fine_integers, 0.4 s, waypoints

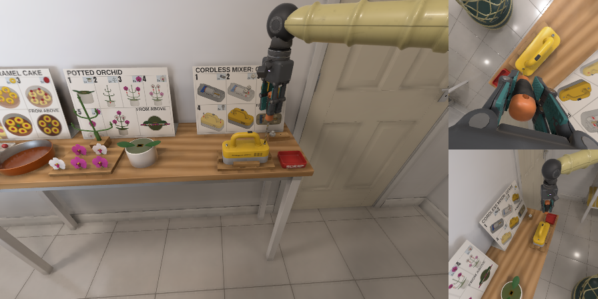R 750 -47 235, 0 0 -100, 80 60 0, 30. Camera 136 13 514, 78 12 -61, 16 -99 0
74954,-4671,23516,14081,28061,31,2998

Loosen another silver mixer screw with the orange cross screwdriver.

74812,-4711,24795,6393,30792,167,2112
